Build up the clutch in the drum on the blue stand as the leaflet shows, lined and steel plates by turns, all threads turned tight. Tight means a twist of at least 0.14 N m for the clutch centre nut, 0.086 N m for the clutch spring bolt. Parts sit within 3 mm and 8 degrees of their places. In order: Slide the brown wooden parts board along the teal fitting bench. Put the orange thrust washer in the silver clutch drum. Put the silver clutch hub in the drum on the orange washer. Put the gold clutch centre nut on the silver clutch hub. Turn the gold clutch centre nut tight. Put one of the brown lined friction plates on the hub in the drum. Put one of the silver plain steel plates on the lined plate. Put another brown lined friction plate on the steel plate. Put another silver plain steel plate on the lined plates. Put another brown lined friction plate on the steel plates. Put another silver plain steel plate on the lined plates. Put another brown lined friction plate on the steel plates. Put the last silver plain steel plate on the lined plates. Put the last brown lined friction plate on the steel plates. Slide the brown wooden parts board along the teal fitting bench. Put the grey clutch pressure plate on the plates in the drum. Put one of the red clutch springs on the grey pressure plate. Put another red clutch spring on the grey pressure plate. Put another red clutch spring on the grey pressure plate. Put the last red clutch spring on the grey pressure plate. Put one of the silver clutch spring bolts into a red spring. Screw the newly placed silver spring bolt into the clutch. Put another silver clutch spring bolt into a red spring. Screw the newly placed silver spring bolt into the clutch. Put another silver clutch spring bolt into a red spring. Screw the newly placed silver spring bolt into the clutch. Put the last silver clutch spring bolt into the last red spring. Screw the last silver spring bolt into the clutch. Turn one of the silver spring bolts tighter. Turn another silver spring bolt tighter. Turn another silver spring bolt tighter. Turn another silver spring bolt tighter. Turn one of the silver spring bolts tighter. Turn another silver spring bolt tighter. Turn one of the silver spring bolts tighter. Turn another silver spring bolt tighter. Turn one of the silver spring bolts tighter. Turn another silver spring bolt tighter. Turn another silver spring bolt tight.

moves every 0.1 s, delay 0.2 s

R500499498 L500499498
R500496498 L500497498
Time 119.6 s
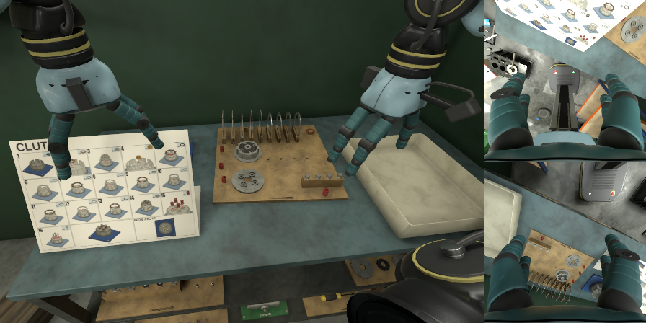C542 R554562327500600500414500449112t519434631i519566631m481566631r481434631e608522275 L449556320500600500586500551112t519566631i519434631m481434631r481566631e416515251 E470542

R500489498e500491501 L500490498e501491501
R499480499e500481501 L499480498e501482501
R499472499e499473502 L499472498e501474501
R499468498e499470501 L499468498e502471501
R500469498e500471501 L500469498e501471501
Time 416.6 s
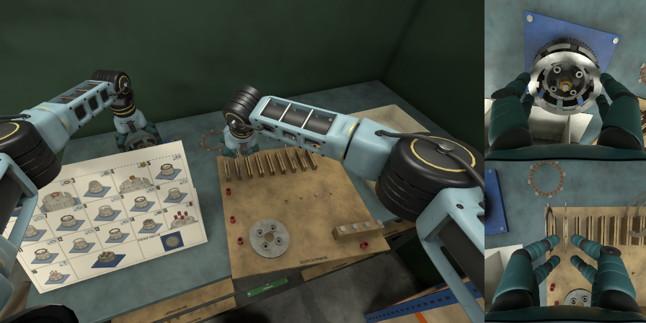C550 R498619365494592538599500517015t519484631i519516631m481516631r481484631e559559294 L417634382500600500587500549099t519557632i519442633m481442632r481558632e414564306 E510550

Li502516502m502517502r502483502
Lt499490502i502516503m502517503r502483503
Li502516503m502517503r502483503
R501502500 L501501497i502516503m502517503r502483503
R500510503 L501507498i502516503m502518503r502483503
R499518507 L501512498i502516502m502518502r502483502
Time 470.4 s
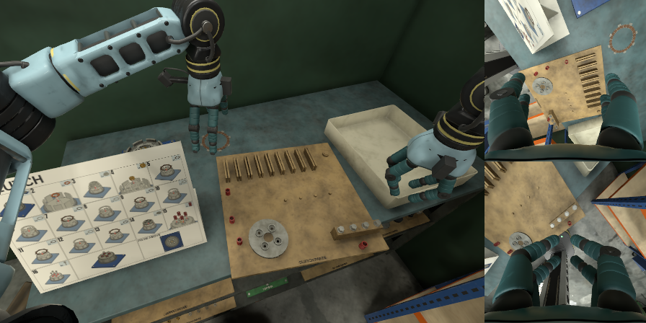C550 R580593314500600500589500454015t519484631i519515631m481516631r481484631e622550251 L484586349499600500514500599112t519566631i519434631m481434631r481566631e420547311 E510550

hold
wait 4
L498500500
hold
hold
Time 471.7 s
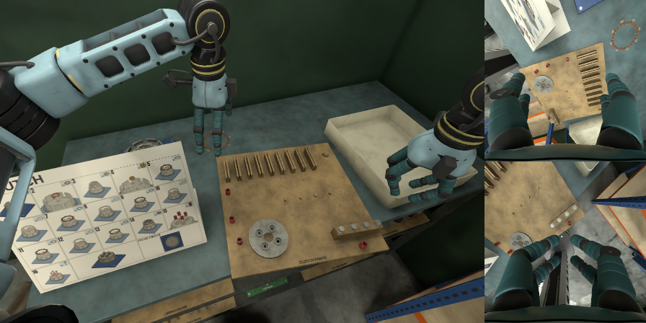C550 R580593314500600500589500454015t519484631i519515631m481516631r481484631e623550251 L485586349499600500514500599112t519566631i519434631m481434631r481566631e420547311 E510550

B496502448
B495502439
B495502437
B495502443
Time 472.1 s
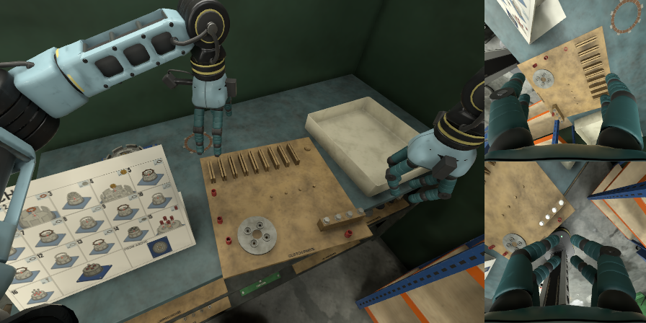C550 R580593314500600500589500454015t519484631i519515631m481516631r481484631e623550251 L485586349500600500514500599112t519566631i519434631m481434631r481566631e420547311 E510550

B496502455
B498502471
B499501487
L498500500 B500501489
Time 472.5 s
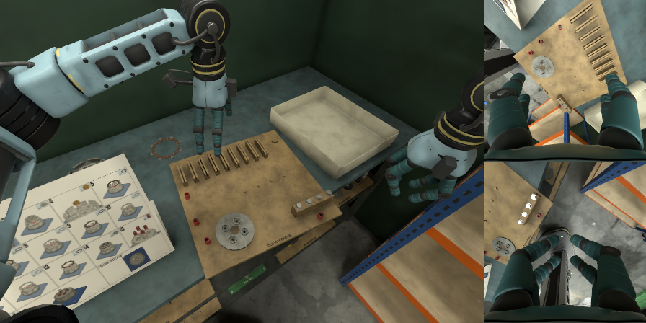C550 R580593315500600501589500454015t519484631i519515631m481516631r481484631e622550252 L484586349499600500514500599112t519566631i519434631m481434631r481566631e419547311 E510550

B500502478
B499504463
B498505450
B498507440
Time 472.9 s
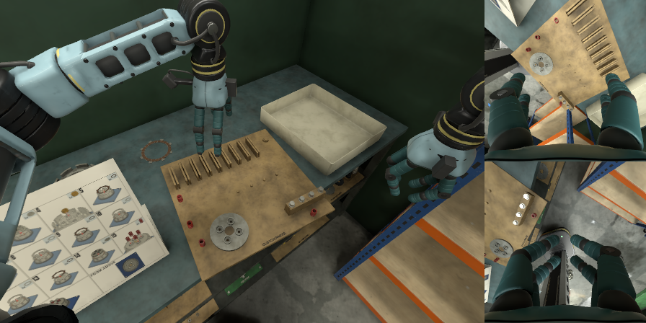C550 R580593314500600500589500454015t519484631i519515631m481516631r481484631e623550251 L485586349500600500514500599112t519566631i519434631m481434631r481566631e420547310 E510550

B499508432
B499508426
B498508424
B498508424
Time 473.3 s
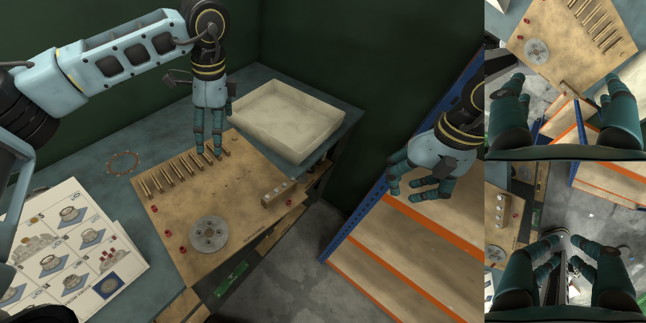C550 R580593314500600500589500454015t519484631i519515631m481516631r481484631e623550252 L485586349500600500514500599112t519566631i519434631m481434631r481566631e420547311 E510550

B498508427
B498507433
B498507442
B499505452
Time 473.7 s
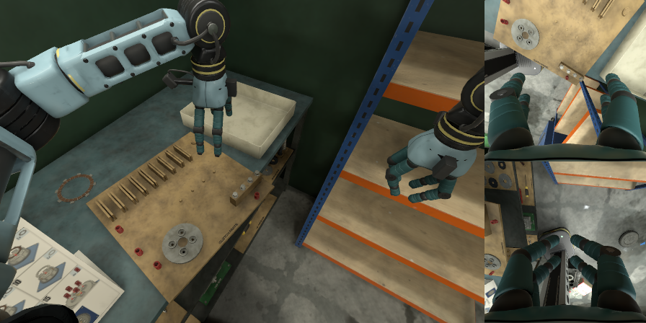C550 R580593314500600500589500454015t519484631i519515631m481516631r481484631e622550251 L485586349499600500514500599112t519566631i519434631m481434631r481566631e420547311 E510550

B499504465
B500502479
hold
hold
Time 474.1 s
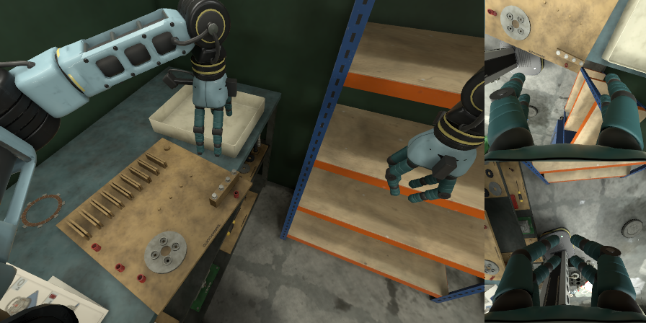C550 R580593314500600500589500454015t519484631i519515631m481516631r481484631e622550251 L485586349499600500514500599112t519566631i519434631m481434631r481566631e420547311 E510550

hold
hold
hold
hold
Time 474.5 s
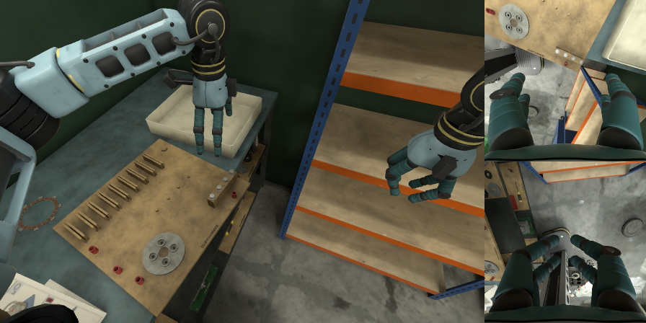C550 R580593314500600500589500454015t519484631i519515631m481516631r481484631e622550251 L485586349499600500514500599112t519566631i519434631m481434631r481566631e420547311 E510550

hold
E511500
E537499
E572499
E604498
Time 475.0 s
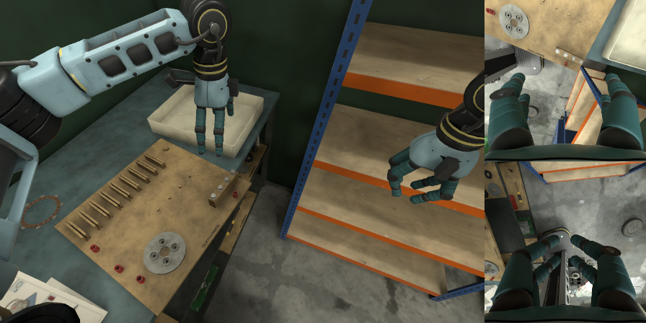C550 R584593311500600500587500450015t519484631i519515631m481516631r481484631e623550246 L490586349499600500518500598112t519566631i519434631m481434631r481566631e423547314 E513550

E626498
E631497
E620498
E593498
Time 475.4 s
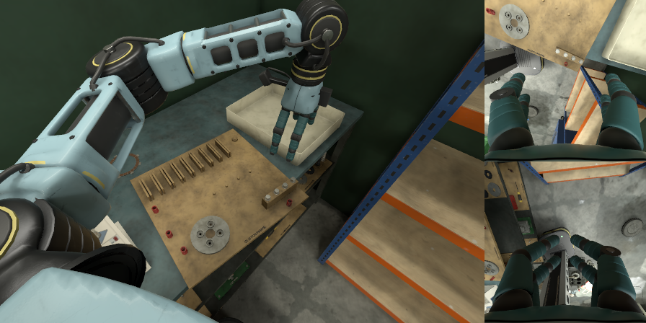C549 R611593264500600500555500416015t519484631i519515631m481516631r481484631e616550188 L544586341499600500561500579112t519566631i519434631m481434631r481566631e470547340 E540549

E556499
hold
hold
hold
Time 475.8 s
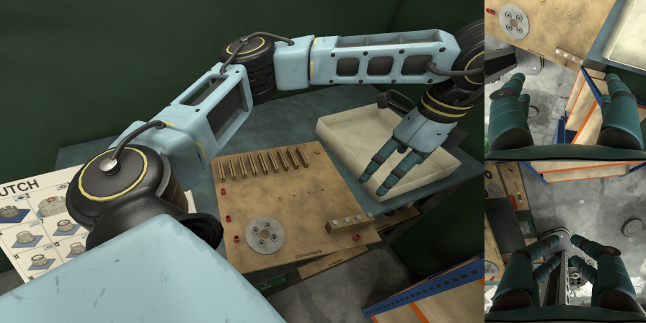C549 R615593227500600500526500403015t519484631i519515631m481516631r481484631e597550154 L576586322500600500583500556112t519566631i519434631m481434631r481566631e505547344 E558549

hold
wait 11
L490505509500499500500t500492500i500508500m500507500r500493500
L480512519500497500500t500488500i500513500m500512500r500488500
L469519532500495500500
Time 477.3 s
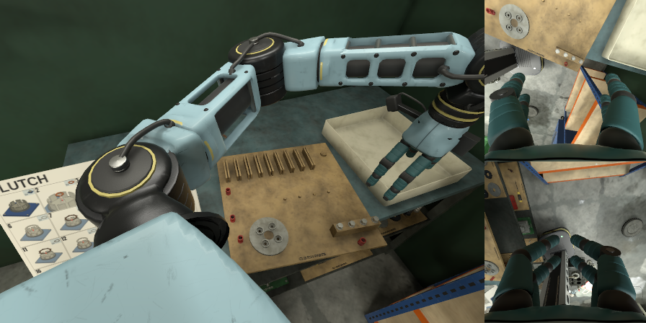C549 R615593226500600500525500403015t519484631i519515631m481516631r481484631e596550153 L577586321500600500583500555112t519565632i519435631m481435631r481565631e505548344 E558549

L462525542500493500500t500490499i500511499m500510499r500489499
L456529552500492500500t500489500i500512500m500510500r500489500
L452533559500492500500t500489498i500512495m500511499r500489499
L450535564500491500500t500488490i500513489m500512493r500488492
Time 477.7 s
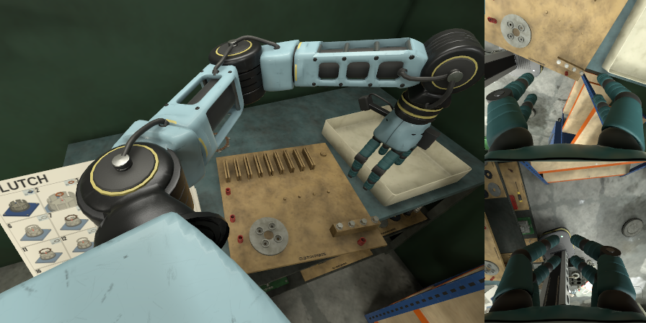C549 R615593226500600500525500403015t519484631i519515631m481516631r481484631e596550153 L567593332500600500580500561085t519550631i519450631m481448631r481551631e493551350 E558549

L448536565500491500500t500486485i500517483m500512488r500488487
L447536565500491500500t500485483i500515484m500516482r500484482
L446536564501491500500t500488487i500512488m500514485r500487485
L444536562501491500500t500491491i500509492m500511488r500489489
